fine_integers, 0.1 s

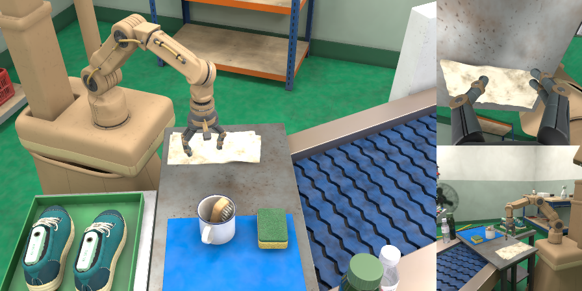R 406 -85 792, -2 -1 -100, -83 -55 2, 65, tips 0 -40 122, 10 39 123, -10 39 123. Camera 806 -909 1586, -30 69 -65, 93 37 -3
40635,-8532,79218,27536,-14735,-153,6502,0,-4050,12232,967,3904,12320,-967,3879,12301

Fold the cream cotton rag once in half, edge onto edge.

41806,-3856,79019,27868,-13987,-319,7377,0,-4481,12225,967,4345,12310,-967,4324,12292
